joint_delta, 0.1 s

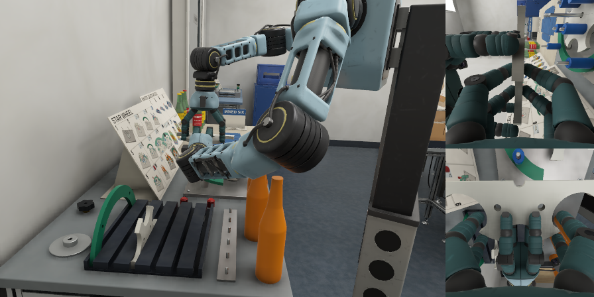R joints 83 -8 -101 70 -93 77 52, 417 125 196, -1 2 -100, -89 -46 0, 96, tips 18 -55 131, 19 57 132, -19 57 132, -19 -57 132. L joints -9 42 -26 96 150 -43 -123, 422 112 182, 45 -89 2, 1 -2 -100, 3, tips 18 9 130, 19 -10 131, -19 -10 130, -19 9 131. Torso joints 857. Base. Camera -78 879 426, 47 -83 -29, -86 -50 4

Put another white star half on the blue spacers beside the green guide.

R495500495499495494501486t500505500i500491500m500491500r500509500 L500500500500500500500497t500478488i500537473m500536473r500463473 B500500500
